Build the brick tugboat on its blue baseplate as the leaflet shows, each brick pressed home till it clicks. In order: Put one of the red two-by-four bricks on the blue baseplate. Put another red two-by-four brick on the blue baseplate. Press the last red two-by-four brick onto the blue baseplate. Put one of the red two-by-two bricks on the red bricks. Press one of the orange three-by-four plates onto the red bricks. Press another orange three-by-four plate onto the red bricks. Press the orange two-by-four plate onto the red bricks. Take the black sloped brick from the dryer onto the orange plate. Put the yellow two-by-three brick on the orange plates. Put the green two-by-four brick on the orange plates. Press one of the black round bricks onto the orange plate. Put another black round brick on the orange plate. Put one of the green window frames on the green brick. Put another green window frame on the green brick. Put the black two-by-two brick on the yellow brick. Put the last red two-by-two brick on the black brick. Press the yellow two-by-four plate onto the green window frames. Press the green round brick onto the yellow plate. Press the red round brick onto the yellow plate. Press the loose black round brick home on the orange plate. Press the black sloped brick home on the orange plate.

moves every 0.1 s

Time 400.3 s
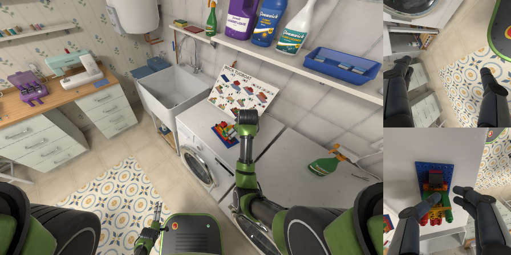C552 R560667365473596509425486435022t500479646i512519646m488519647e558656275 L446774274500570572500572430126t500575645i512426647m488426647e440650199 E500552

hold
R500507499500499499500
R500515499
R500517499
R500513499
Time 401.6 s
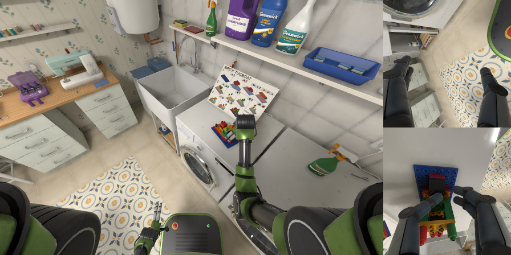C552 R560674366475596511426488434019t500483644i512519647m488519647e558657272 L446774274500569572500572431126t500575645i512426647m488426647e440650199 E500552

R499505498
R499502498t500495503
R499499498t500494503
R500497498
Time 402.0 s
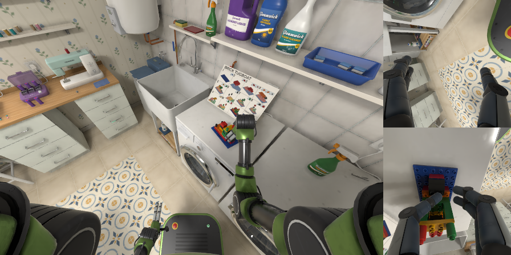C552 R560673366475596510426488434021t500481645i512519646m488519647e557657272 L446774274500569572500572431126t500575645i512426647m488426647e440650199 E500552

R500496499t500495502
R501494499
R500491500
R500487499t500499500
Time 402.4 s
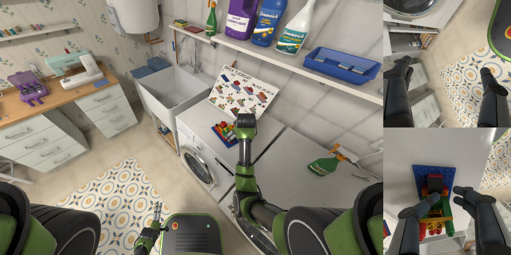C552 R560672365475596510426487434025t500477647i512519646m488519647e557657273 L446774274500570572500572430126t500575645i512426647m488426647e440650199 E500552

R500484499t500502499
R500484499t500503499
R500488499t500503499
R500493499
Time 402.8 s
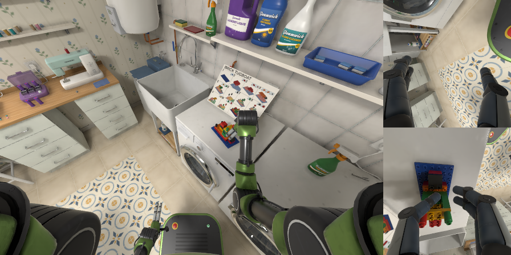C552 R560667365474596510426487434023t500479646i512519646m488519647e558656275 L446774274500570572500572430126t500575645i512426647m488426647e440650199 E500552

hold
R500499499
hold
R501497499t500496500i500504500m500504500
R503481498t500488500i500512500m500512500
